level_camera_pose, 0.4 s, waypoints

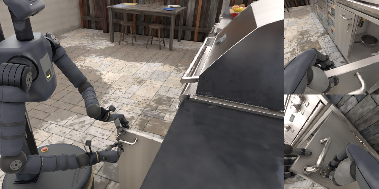R -104 831 918, 42 11 90, 91 4 -42, 0, tips 16 34 124, 19 46 124, 7 44 123, -10 43 56, -22 42 51. L -75 760 955, 49 84 -23, -44 0 -90, 14, tips 15 -30 124, 21 -59 124, 4 -59 125, -13 -61 121, -28 -59 110. Camera 1375, 1 49 87, 100 -2 0
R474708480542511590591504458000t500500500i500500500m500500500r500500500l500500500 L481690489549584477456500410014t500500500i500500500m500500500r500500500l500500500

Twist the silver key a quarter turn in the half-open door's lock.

R475708482540511591590515458000t502524491i501489494m498493496 L481690489549584477457500410000t503470488i499513495m501511495r500502499l501503499
